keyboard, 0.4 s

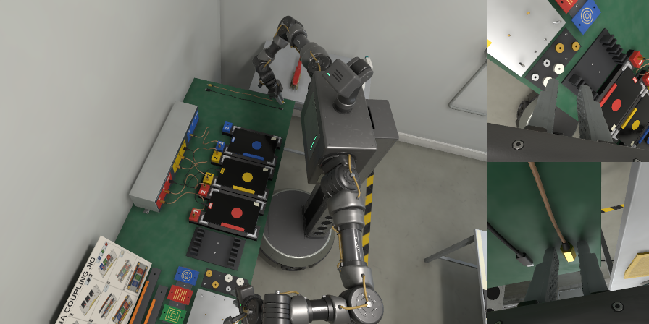R 296 1459 1299, 51 85 -14, 26 0 97, 22. L 32 1190 169, -35 88 33, -23 -42 88, 22. Base. Camera 1475, 4 86 51, 100 -5 0

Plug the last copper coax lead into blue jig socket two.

R> a1 x22
